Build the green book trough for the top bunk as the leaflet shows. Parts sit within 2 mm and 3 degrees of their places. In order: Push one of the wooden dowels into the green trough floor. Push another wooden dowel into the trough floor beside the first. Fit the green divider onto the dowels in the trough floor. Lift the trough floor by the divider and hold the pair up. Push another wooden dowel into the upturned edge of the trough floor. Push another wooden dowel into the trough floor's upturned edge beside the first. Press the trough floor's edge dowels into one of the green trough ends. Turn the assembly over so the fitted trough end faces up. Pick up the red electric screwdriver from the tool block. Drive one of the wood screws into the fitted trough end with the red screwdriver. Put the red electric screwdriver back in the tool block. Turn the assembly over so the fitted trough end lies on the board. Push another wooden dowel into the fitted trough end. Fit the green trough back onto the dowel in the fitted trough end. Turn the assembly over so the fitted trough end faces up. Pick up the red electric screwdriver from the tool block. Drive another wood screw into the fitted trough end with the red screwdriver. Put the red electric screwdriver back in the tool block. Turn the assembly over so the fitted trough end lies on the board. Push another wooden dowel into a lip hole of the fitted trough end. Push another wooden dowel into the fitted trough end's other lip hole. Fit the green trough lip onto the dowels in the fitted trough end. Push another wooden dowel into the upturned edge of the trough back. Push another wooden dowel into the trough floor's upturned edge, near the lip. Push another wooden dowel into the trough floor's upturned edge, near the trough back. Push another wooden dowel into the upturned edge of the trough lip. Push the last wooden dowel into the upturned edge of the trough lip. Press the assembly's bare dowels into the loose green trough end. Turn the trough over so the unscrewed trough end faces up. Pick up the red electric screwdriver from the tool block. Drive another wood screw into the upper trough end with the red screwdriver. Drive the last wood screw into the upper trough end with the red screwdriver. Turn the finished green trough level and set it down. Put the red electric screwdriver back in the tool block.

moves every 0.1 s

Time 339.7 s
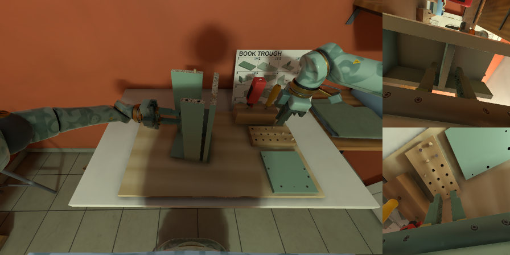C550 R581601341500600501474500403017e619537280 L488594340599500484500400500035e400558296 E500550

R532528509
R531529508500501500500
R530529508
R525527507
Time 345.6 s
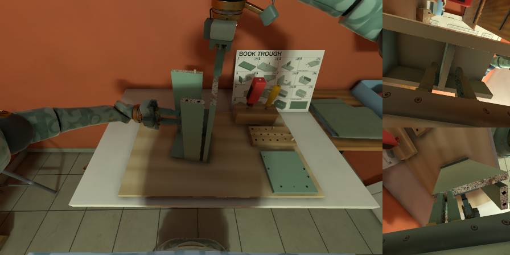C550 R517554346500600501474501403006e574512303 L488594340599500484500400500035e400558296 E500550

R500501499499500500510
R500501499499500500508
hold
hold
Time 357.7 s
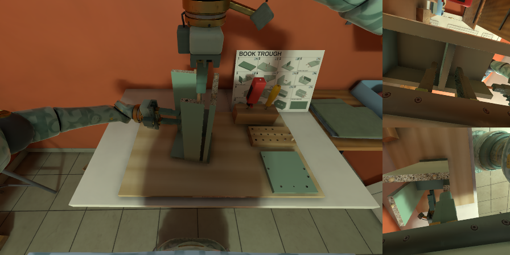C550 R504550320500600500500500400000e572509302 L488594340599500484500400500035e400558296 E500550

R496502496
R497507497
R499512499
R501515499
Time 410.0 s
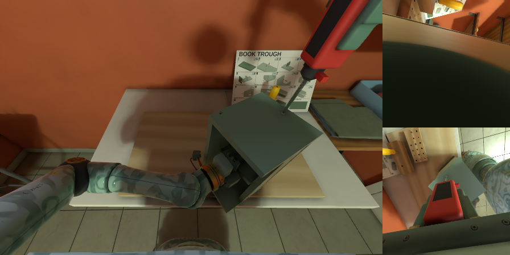C550 R547518306502600501501501400042e605493276 L543593305587500549500400499015e424590286 E500550

R503486500500500500500
R518487501500500500500
R535498502
R541517505500501500500
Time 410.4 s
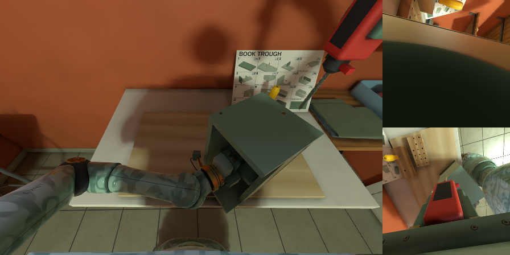C550 R557516307501600501500501400042e608492270 L543593305587500550500400499015e424590286 E500550

R538531508
R533539510
R531540511
R529540514
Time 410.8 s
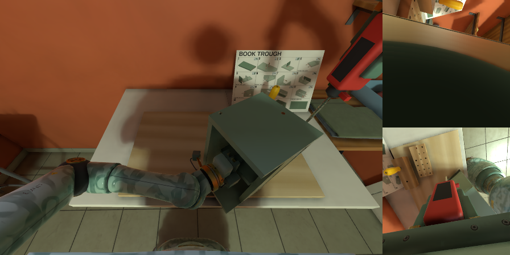C550 R571533311502600501500501400042e619503266 L543593305587500550500400499015e423590286 E500550

R528539518
R528538522
R528536525500500500500
R527533528
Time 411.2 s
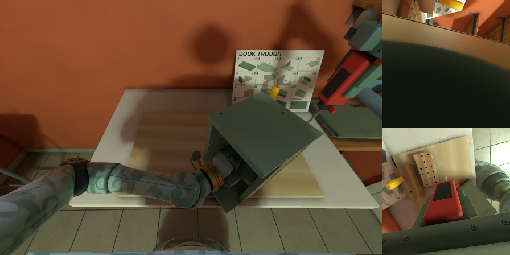C550 R583550321501600500500500400042e624513265 L543593305587500550500400499015e423590286 E500550

R528531530
R528530532
R527530532
R526532532501501500500
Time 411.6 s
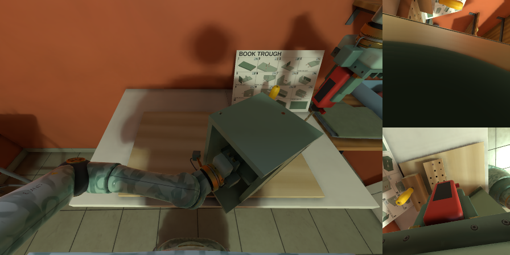C550 R595564334501600500500500400042e624519268 L543593305587500550500400499015e423590286 E500550

R525533531
R524535529500501500500
R521535526
R512528516
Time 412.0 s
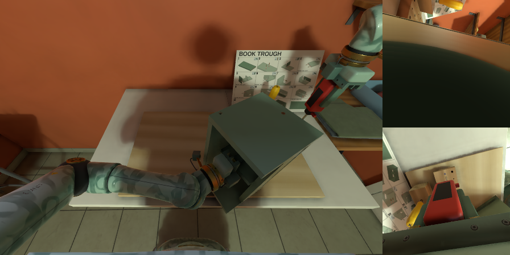C550 R605580345501600499499499400042e621525275 L543593305587500550500400499015e423590286 E500550

R504518506
R500507501
hold
hold
hold
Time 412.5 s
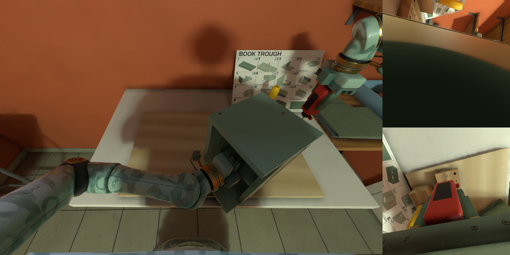C550 R606584346502600500499500400042e621527276 L543593305587500550500400499015e424590286 E500550

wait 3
R499498500
hold
R500498499
hold
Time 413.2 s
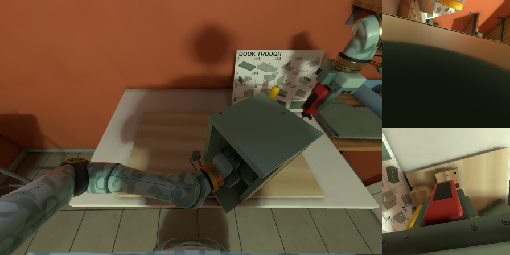C550 R605583346502600500499500400042e621527276 L543593305587500550500400499015e424590286 E500550

R500502498
R499509497
R499511497
R499508498
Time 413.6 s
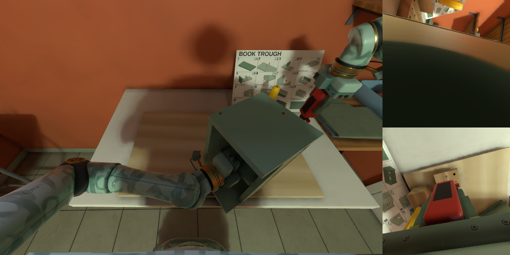C550 R605587345502600500499500400042e622528275 L543593305587500550500400499015e424590286 E500550

R499505499
R499505500
R500504500
hold
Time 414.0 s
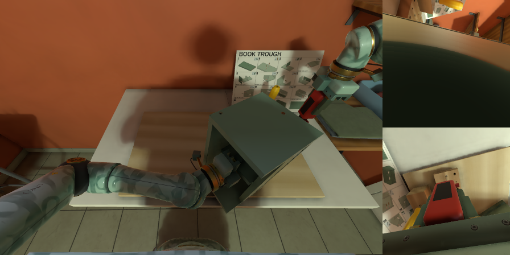C550 R605588346502600501499501400042e622529275 L543593305587500550500400499015e424590286 E500550

hold
hold
R500502499
hold
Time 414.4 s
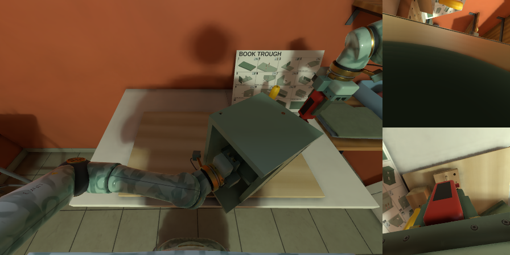C550 R605589346502600500499500400042e622529275 L543593305587500550500400499015e424590286 E500550

R500497499
R500489499
R500473500
R500456499
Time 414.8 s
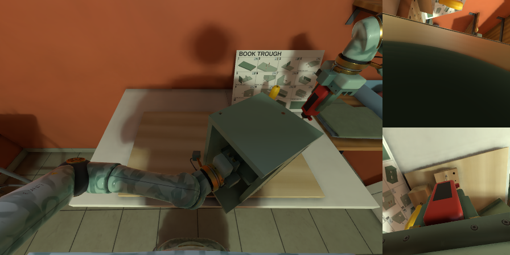C550 R605581345501600500499500400042e622527275 L543593305587500550500400499015e423590286 E500550

R496451492
R488456480
R481463469
R478467464
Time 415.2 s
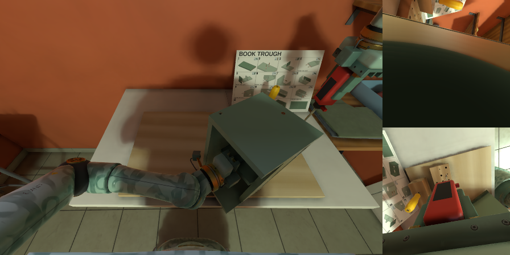C550 R601566338502600501499501400042e623520270 L543593305587500550500400499015e424590286 E500550

R477468463
R476467463
R475466465
R474465467
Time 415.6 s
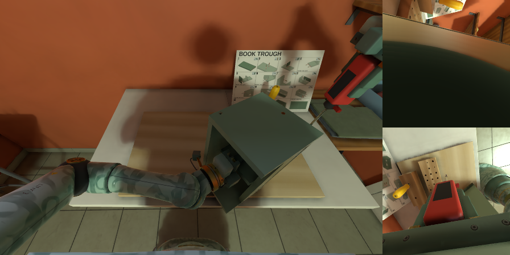C550 R589550322501600501498501400042e626516263 L543593305587500550500400499015e424590286 E500550

R473464469
R472462471
R472460476
R471458480
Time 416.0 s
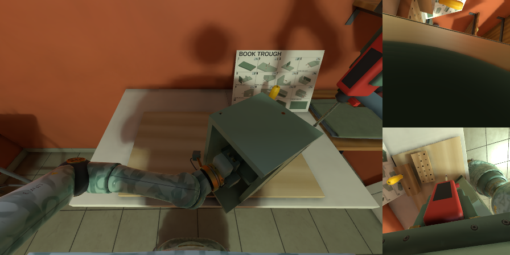C550 R579536312501600501499501400042e623508262 L543593305587500550500400499015e424590286 E500550

R471457486
R471456491
R469456496
R467458499
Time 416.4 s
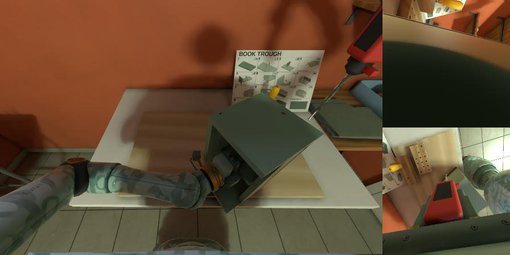C550 R564515308501600500498500400042e614495265 L543593305587500550500400499015e424590286 E500550

R463463500
R458469499
R453476498
R451484497
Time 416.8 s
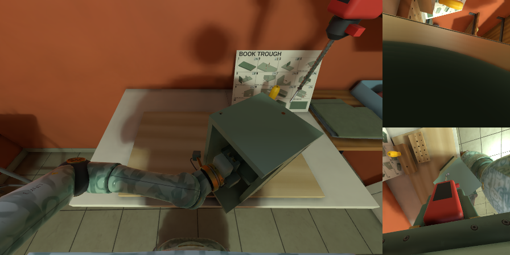C550 R546503308501600500498500400042e599483270 L543593305587500550500400499015e424590286 E500550

R449491496500500500500e464487514
R448497496e463491515
R448501496
R448503497
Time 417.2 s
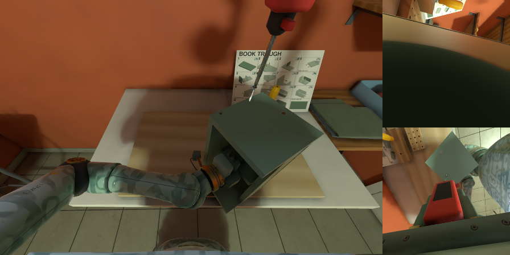C550 R523502307502600500498500400042e583479277 L543593305587500550500400499015e424590286 E500550

R458506498
R475509498
R491508499
R499504500
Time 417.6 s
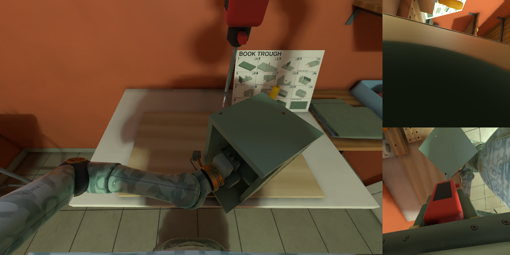C550 R513505306501600500498500400042e574480282 L543593305587500550500400499015e424590286 E500550

hold
hold
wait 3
R501500499
hold
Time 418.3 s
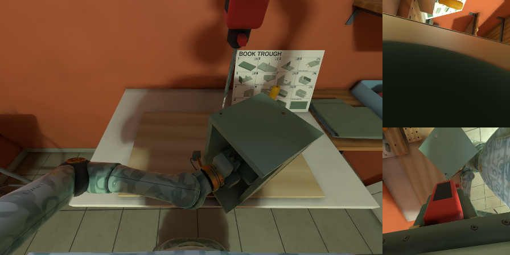C550 R514506306501600500498500400042e574480282 L543593305587500550500400499015e424590286 E500550

hold
hold
R500501500
R499504500
R499506501
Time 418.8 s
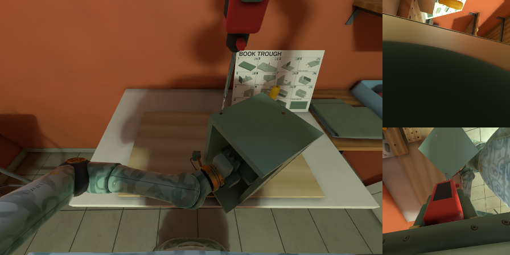C550 R514507306501600500498500400042e575481283 L543593305587500550500400499015e424590286 E500550

R499506501
R500507500
R500510499
R500516499
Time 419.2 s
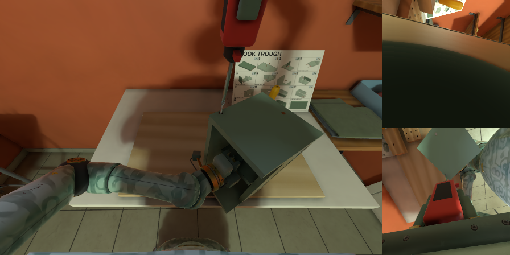C550 R513512307501600500498500400042e576484285 L543593305587500550500400499015e424590286 E500550

R500520499
R500514500
R500511500
hold
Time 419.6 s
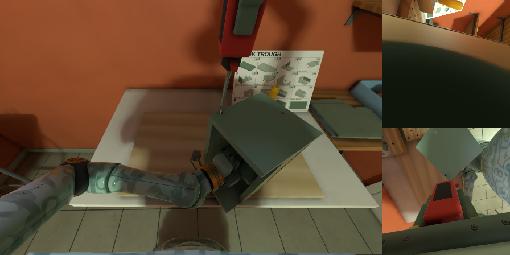C550 R513514307501600502499502400042e577486287 L543593305587500550500400499015e424590287 E500550

R501511502
hold
R500512502
hold
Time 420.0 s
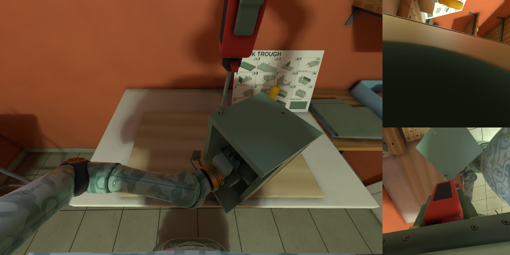C550 R513514307501600501499501400042e577486287 L543593305587500550500400499015e424590287 E500550

R500512501
hold
R500512502
R500512502
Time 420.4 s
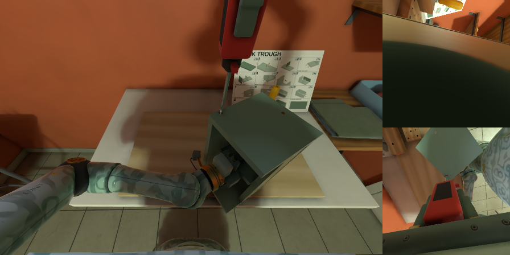C550 R513515307501600501499501400042e577486287 L543593305587500550500400499015e424590287 E500550

R500512502
hold
R500512502
hold
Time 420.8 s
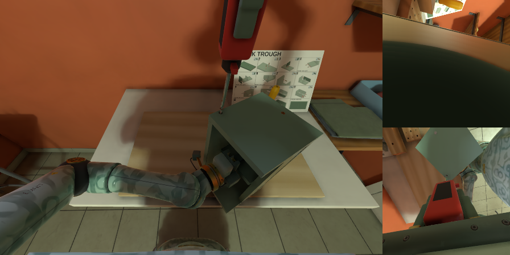C550 R513515307501600501499501400042e577486287 L543593305587500550500400499015e424590287 E500550

R500512502
hold
R500512501
hold
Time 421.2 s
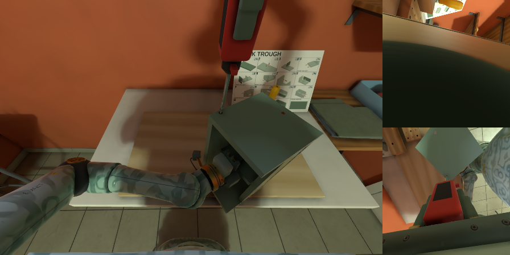C550 R513515306501600501499501400042e577487287 L543593305587500549500400499015e424590287 E500550

R500512502
R500512502
hold
R500512502
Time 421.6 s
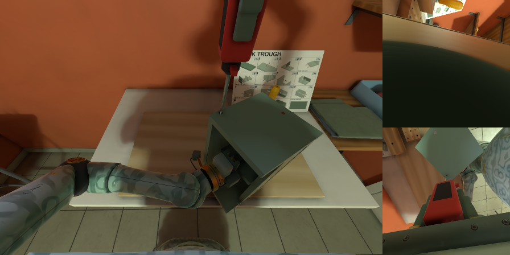C550 R514516307501600501499501400042e577487288 L543593305587500549500400499015e424590287 E500550

hold
R500512502
hold
R500512501
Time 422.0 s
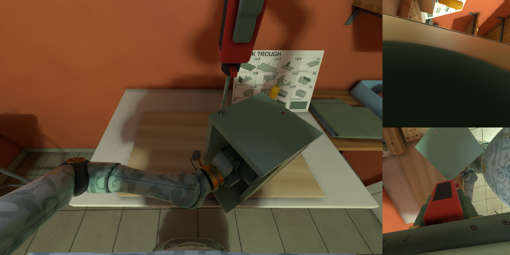C550 R514516307501600501499501400042e578487288 L543593305587500549500400499015e424590287 E500550

hold
R500512502
R500512502
hold
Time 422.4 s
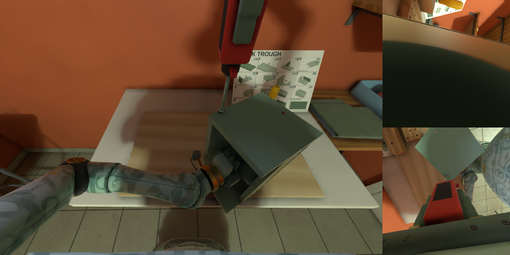C550 R514517307501600501499501400042e578487288 L543593305587500549500400499015e424590287 E500550

hold
R500512502
hold
hold
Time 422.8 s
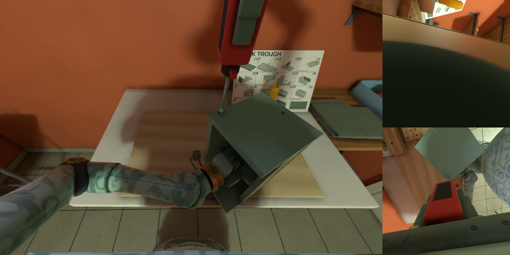C550 R514517307501600501499501400042e578488288 L543593305587500549500400499015e424590287 E500550

R500512502
hold
hold
hold
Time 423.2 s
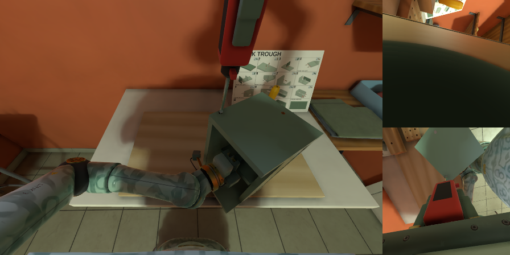C550 R514517307501600501500501400042e578488288 L543593305587500549500400499015e424590287 E500550

R500512502
hold
hold
hold
